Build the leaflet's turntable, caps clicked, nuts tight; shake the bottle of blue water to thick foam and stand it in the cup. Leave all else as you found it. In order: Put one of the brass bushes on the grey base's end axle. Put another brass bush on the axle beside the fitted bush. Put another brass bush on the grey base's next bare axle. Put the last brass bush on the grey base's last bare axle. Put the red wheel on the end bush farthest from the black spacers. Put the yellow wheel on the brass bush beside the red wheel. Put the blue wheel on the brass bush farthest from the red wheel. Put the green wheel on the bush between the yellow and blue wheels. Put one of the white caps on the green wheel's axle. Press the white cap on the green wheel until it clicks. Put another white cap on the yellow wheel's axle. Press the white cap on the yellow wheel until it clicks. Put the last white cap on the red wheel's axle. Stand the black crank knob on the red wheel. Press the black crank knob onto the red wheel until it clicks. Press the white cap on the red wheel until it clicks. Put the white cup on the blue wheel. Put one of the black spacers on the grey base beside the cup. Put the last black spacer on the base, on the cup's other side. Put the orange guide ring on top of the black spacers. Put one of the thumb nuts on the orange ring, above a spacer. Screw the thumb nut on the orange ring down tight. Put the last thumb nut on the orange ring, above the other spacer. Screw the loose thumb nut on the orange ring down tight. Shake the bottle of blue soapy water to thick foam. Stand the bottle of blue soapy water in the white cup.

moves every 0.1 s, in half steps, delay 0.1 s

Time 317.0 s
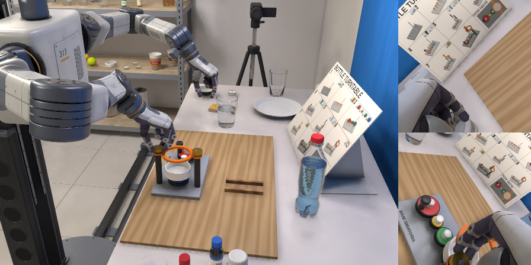C528 R473634490500600501591500541018t510530623i525562626m505563625r490543556l478541551e444564398 L508632581500600500404500529014t515474624i515432626m506457574r491460566l479461559e435581655

hold
Ri495481492
R498500501500504500500
R498500501500512500500
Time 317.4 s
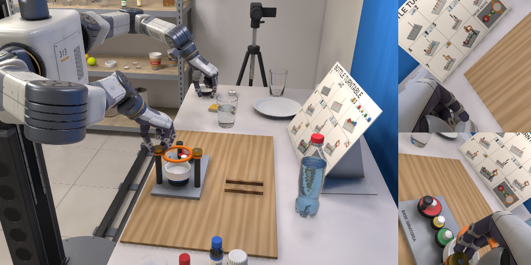C528 R473634490500600502590499543018t512529624i524562626m507563625r490543556l478541551e443564398 L508631581500600500404500529014t515474624i515432626m506457574r491460566l479461559e435581655

R498500501500518500500t517533485
R498500501500522500500
R498500501500520500500
hold
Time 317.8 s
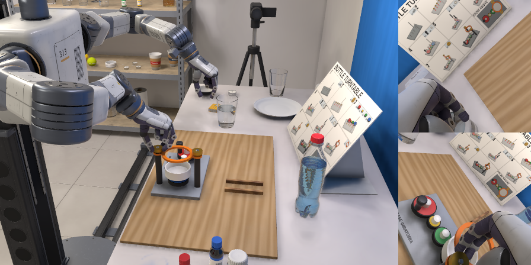C528 R473634490500600502594499533019t512529624i523563626m507563625r490543556l478541551e445565399 L508632581500600500404500528014t515474624i515432626m506457574r491460566l479461559e435581655

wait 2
R500498503t512521493i498488496m499490496
Rt502504499i500498499m500498499
R498496501t500498500i500502500m500502500
R498496501t501496500i500504500m500504500
R498494501t502493500i499508500m500507500r500499501l500499501
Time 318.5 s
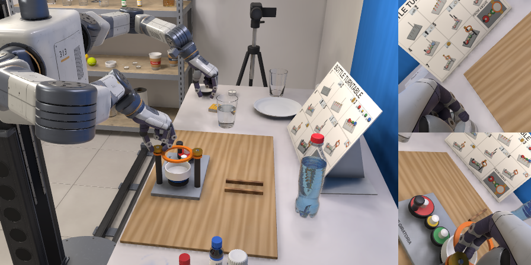C528 R473633490500600502595499530022t511528624i524564626m507564626r490543556l478541551e446565400 L508632581500600500404500529014t515474624i515432626m506457574r491460566l479461559e435581655

R500494500t503493500i500508499m500508499r500499502l501498503
R500484500t502496501i500504500m500504500r500498506l500498505
R500474500t502500501r500499504l500499503
R501468502r500497504l500500502
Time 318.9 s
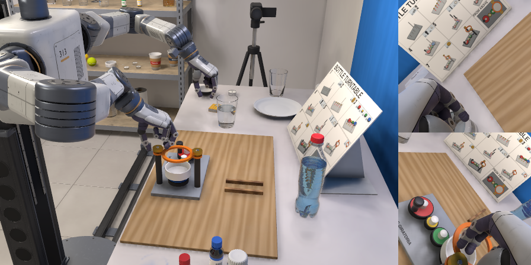C528 R473632490500600502596499530037t514521624i523572625m507572625r490542558l479540554e446564400 L508631581500600500404500529014t515474624i515432626m506457574r491460566l479461559e435581655

R500472500r500499505l501500502
R502482499
hold
Rl500500502
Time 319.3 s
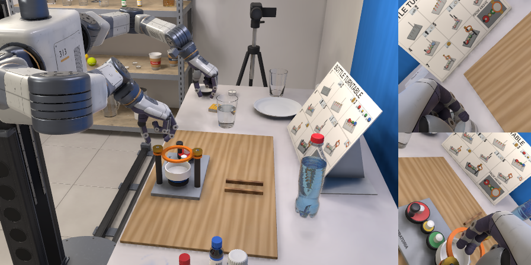C528 R473626490500600502596499529035t515522625i523572626m507571625r490540564l479539557e445561400 L508631581500600500404500529014t515474624i515432626m506457574r491460566l479461559e435581655

Rr500500501
Rl500500502
Rt500499500i500501500
Rt500492501i500510502m499506501r500499505l501499502
Rt500480501i499520502m499517502r499501524l502497513
Rt500471499i498528499m498526501r497527550l499509538
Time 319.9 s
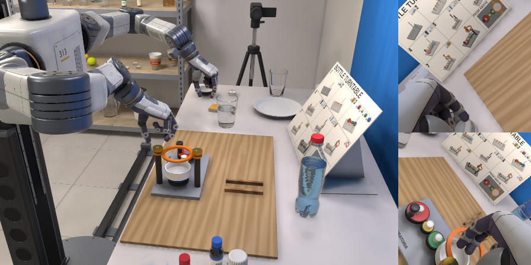C528 R473626490500600502596499530038t515520625i524574626m507572626r490540567l479539560e445561400 L508631581500600500404500529014t515474624i515432626m506457574r491460566l479461559e435581655

Rt500474497i498524496m498527499r497554549l493541547
Rm498519498r498564529l491565529
Ri499506498r500538508l494554506
Rr501517499l499525495
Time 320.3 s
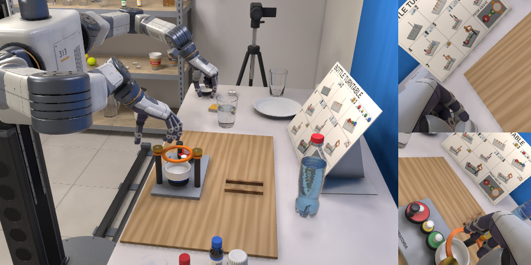C528 R473626490500600502596499530096t515491624i522604625m504603626r487586623l473574610e445561400 L508631581500600500404500529014t515474624i515432626m506457574r491460566l479461559e435581655

Rr500507499l500510495
Rr500506499
R503498498501502502500t500503502i500496502m500496500r500499499l500501499
R522488489507506503500e481490484
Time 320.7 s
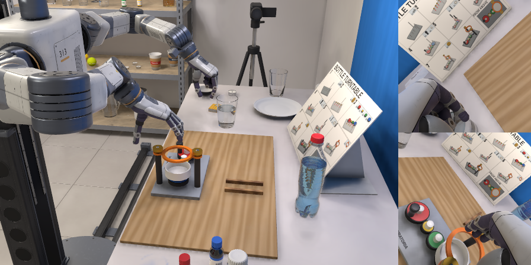C528 R473626490500600502596499530096t515488623i521606624m504606625r488606622l472603603e445561400 L508631581500600500404500529014t515474624i515432626m506457574r491460566l479461559e435581655

R547482476515512504500
R575488461529524506500l501498501
R596500449542534507500
R614508439551540506500e444546459
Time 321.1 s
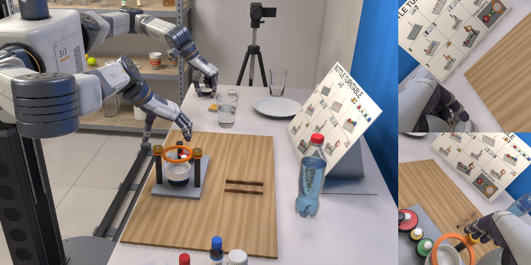C528 R481624487498599512598500521096t515492624i521602625m504602625r488602621l472601604e439562395 L508631581500600500404500529014t515474624i515432626m506457574r491460566l479461559e435581655

R619512435553542502500e456540470
R619514435554542496500
R618516438554542493500
R620518437555544491500
